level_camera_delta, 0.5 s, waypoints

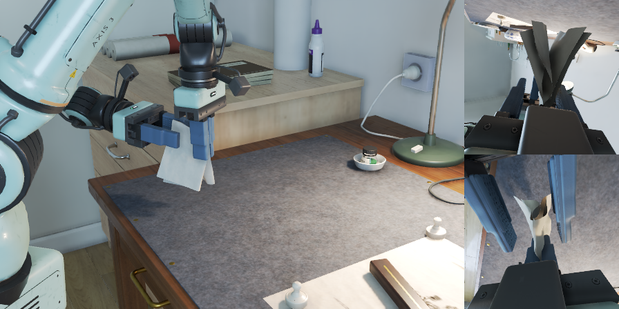R -61 347 892, 0 100 0, 47 0 88, 7. L -97 319 910, 88 11 -46, 47 0 88, 54. Camera 464, -1 37 93, 100 3 0

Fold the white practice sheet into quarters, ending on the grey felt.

R500500500500500500498 L467496516500500500515
